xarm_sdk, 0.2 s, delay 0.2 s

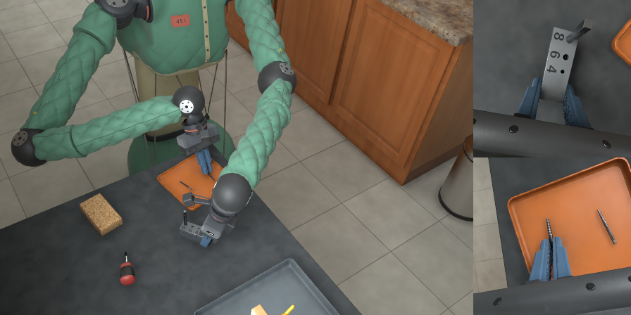R 698 -204 19, 41 6 -91, 16 -99 0, 5. L 914 -302 19, -21 -18 -96, -66 75 0, 30. Camera 1574 -622 1057, -60 36 -71, 47 88 5
right.set_servo_cartesian([697.9, -204.5, 19.1, 179.9, -24.8, 9.1])
right.set_gripper_position(36)
left.set_servo_cartesian([913.5, -302.2, 19.2, 179.8, -16.1, -138.8])
left.set_gripper_position(229)

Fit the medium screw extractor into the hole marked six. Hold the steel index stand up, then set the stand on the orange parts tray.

right.set_servo_cartesian([698.1, -206.9, 41.9, 179.4, -25.3, 10.5])
right.set_gripper_position(4)
left.set_servo_cartesian([910.8, -300.5, 39.7, 179.6, -16.0, -137.5])
left.set_gripper_position(1)
